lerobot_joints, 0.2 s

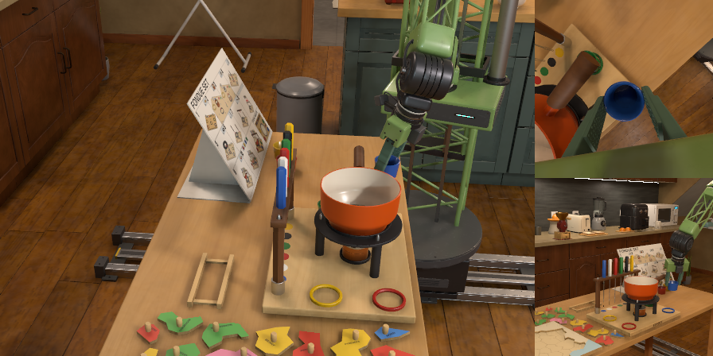R joints -9 37 100 -21 51 126, 835 50 162, -7 -29 -96, -97 22 1, 56. Torso joints 561. Base. Camera 2196 350 885, -80 -35 -49, -40 92 0
{"j1.pos": -8.6, "j2.pos": 37.5, "j3.pos": 100.1, "j4.pos": -20.5, "j5.pos": 51.2, "j6.pos": 125.6, "grip.pos": 54, "t1.pos": 560.7, "forward.pos": 0.0, "left.pos": 0.0, "turn_left.pos": 0.0}

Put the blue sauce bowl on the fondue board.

{"j1.pos": -8.8, "j2.pos": 41.5, "j3.pos": 99.4, "j4.pos": -21.8, "j5.pos": 47.8, "j6.pos": 127.1, "grip.pos": 45, "t1.pos": 560.9, "forward.pos": 0.1, "left.pos": -0.1, "turn_left.pos": 0.0}
